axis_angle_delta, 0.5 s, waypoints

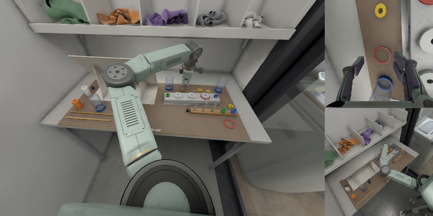R 851 -97 867, 29 -3 -96, -95 11 -30, 70. Base. Head 5 49. Camera 234 7 1305, 66 5 -75, 8 -100 0

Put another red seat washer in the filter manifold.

position: 0.6 0.6 -2.1; rotation: -0.03 0.21 0.98 6.9
base: 0.0 0.0 0.0
